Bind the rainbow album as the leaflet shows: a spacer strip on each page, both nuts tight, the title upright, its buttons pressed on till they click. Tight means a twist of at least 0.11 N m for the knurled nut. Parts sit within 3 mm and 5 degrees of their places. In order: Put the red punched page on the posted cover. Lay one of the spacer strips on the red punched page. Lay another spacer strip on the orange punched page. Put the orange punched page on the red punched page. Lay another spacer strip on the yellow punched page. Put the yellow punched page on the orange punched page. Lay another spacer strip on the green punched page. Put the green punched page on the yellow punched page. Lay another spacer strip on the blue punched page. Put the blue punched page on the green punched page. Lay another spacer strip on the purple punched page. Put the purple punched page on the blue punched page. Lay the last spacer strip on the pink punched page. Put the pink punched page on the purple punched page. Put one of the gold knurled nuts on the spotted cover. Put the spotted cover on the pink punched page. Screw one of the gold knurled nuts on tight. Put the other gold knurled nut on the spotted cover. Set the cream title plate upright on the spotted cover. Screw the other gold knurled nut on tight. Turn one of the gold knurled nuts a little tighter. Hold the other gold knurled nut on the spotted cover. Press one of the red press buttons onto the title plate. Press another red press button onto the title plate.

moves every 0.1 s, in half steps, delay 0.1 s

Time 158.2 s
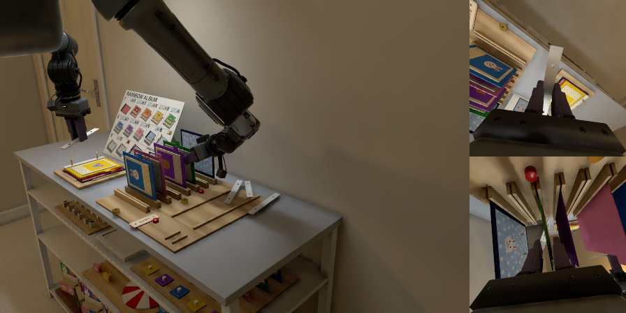C520 R459610546436549560432501427024e494537442 L374589538505599511406501534019e304496537

hold
hold
hold
hold
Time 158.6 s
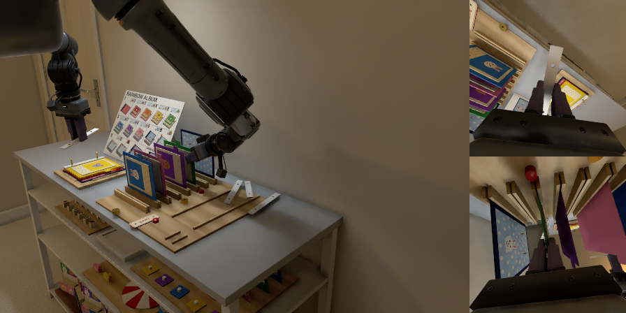C520 R459610546436549560432501427006e494537442 L374589538505599511406501534019e304496537

hold
hold
R500488500
R500476498
R502466498
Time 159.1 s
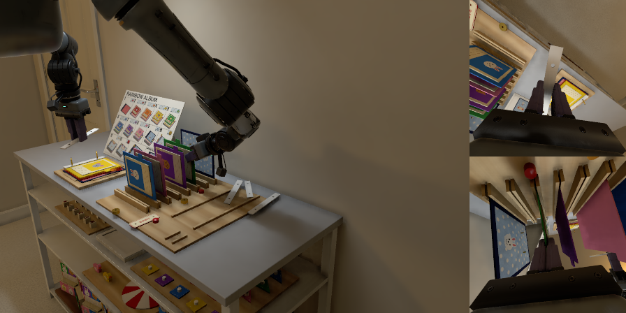C520 R459608546436549560432501427005e495537442 L374589538505599511406501534019e304496537

R504458498
R504450498
R502440498
R504428498
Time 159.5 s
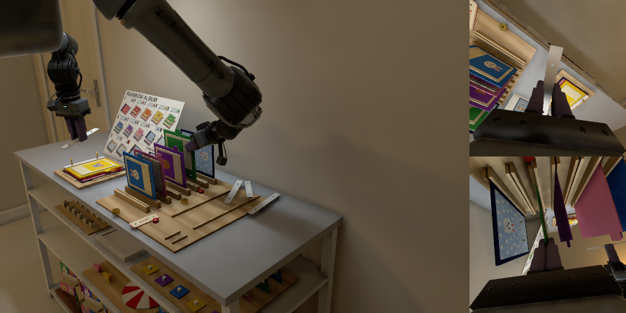C520 R460596546437549560432501427005e499535436 L374589538505599511406501534019e304496537

R506420496
R505416494
R505416494500498502500
R505420494500500504500
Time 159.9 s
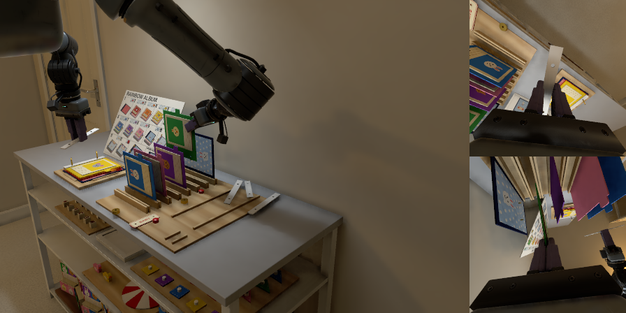C520 R461577544436549560432501427005e505530432 L374589538505599511406501534019e304496537

R503426492498502504500
R497438488499504508500
R493452487499506512500
R487470483498510518500
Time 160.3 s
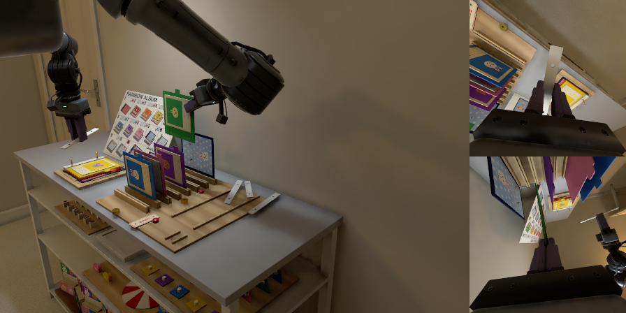C520 R461564542436547561430497429005e508528429 L374589538505599511406501534019e304496537

R484482481496514522500
R480492480494514525500
R476496480494516527500
R474498480494516529500
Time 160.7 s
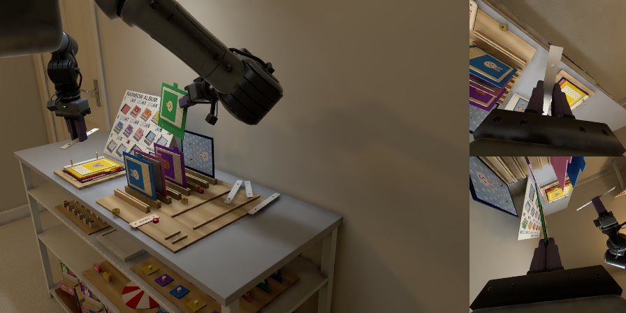C520 R456560538435537567424479438005e505532419 L374589538505599511406501534019e304496537

R474502478494516529500
R476500480494518527500
R476500480494518527500
R476500480494516529500
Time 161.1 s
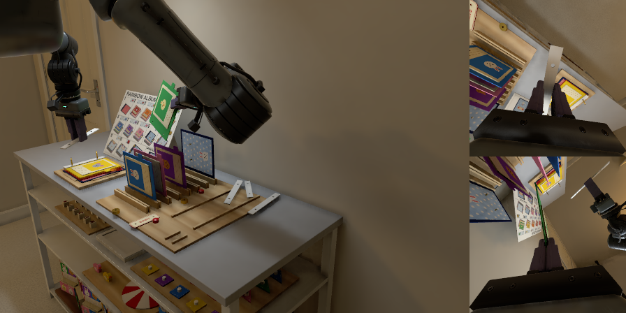C520 R450560533438527574423460450005e499537409 L374589538505599511406501534019e304496537

R476500480494516529500
R476500480494516527500
R476502480494518527500
R476504482494518529500
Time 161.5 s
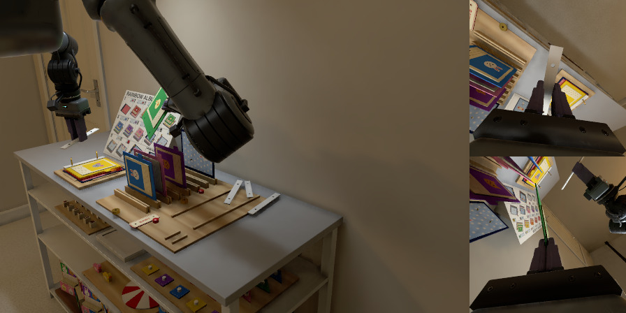C520 R445560529443518580428442462005e490542399 L374589538505599511406501534019e304496537

R476504480494516529500
R476506478494516527500
R476510478494518527500
R474516476494518529500
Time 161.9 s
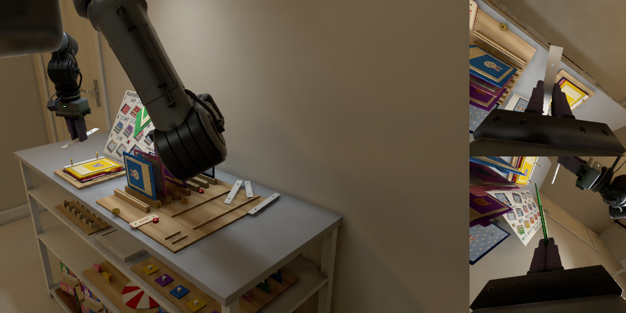C520 R440561524452510587438426474005e479546390 L374589538505599511406501534019e304496537

R472520474494516529500
R472522474494516527500
R472520476494516527500
R472522476494518527500
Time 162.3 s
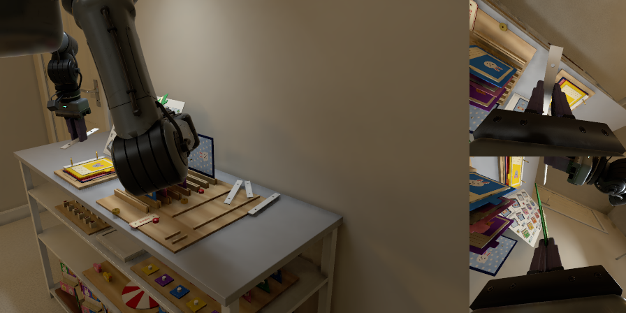C520 R433565519461505592453413485005e465548381 L374589538505599511406501534019e304496537

R474524476494518527500
R474522474494516527500
R476520474494516527500
R478522476494516527500
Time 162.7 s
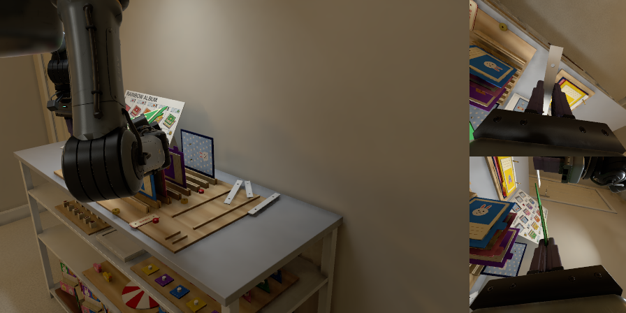C520 R428570513473503596471405495005e450547374 L374589538505599511406501534019e304496537

R478520478494514525500
R480516482496512518500
R485512487497510514500
R489508491499506510500
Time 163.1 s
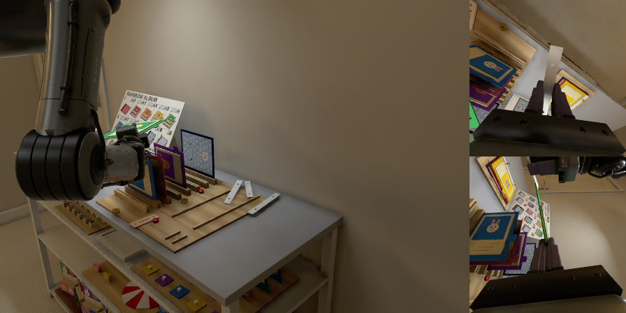C520 R424573510481503598484401500005e441545371 L374589538505599511406501534019e304496537

R493504493499502506500
hold
R500500500
hold
hold
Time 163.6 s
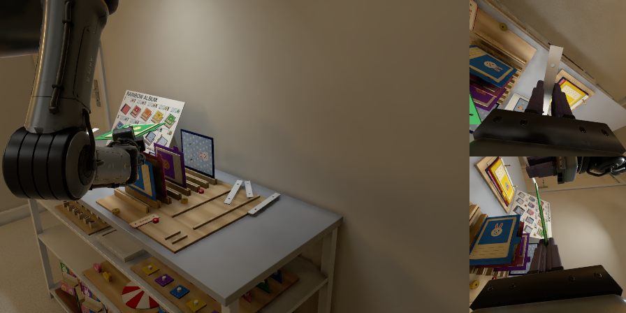C520 R423574508483503598488401501005e438544369 L374589538505599511406501534019e304496537

hold
B501504498
B502511494
B504520489
B507529485
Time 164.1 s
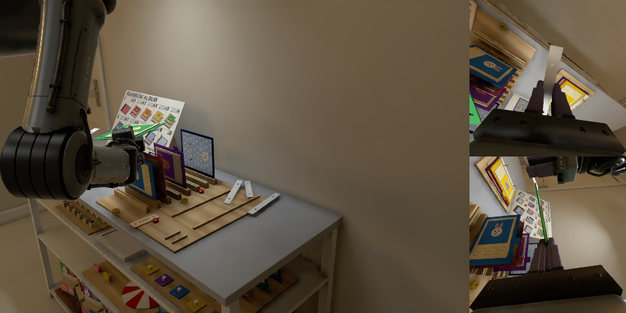C520 R422574509484503599488401501005e436544370 L374589539505599511406501535019e303496539

B509537481
B510543477
B512549474
R500500500500502500500 B513554472
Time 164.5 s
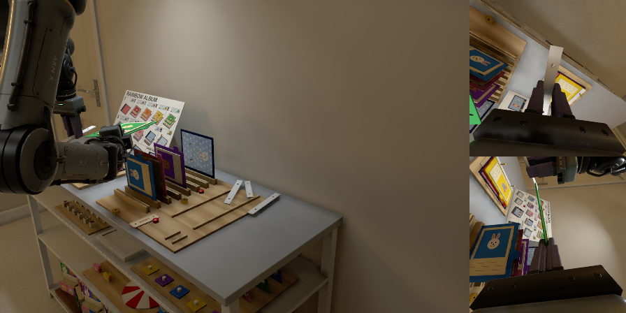C520 R412574516490503599488401502005e413544378 L365589550506599510409501541019e294496557

B515558469
B516561467
B516564466
B516566465
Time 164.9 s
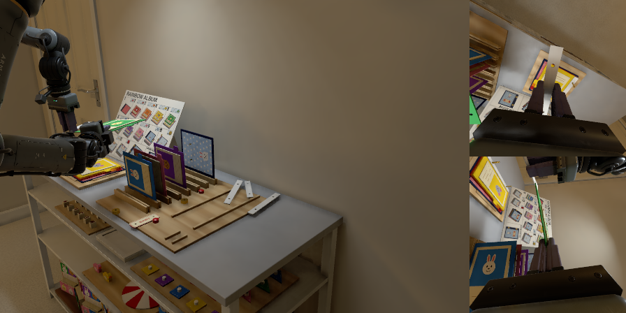C520 R398574529501503600489401503005e384544391 L355589567507599510413501550019e284496581

B517566465
B517565466
B516563467
R500500500 B515561468
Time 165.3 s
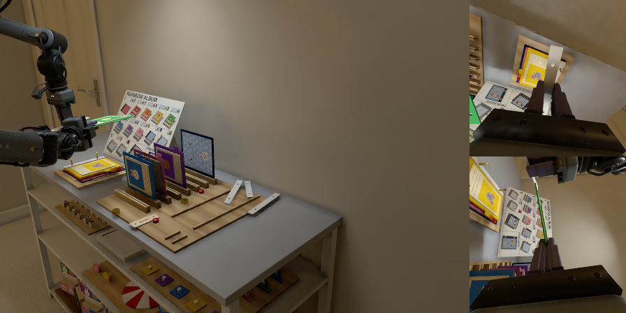C520 R384574544512503599489401505005e355544409 L345589587508599509419501559019e276496608

B514557469
B513552472
B511546475
B510540479
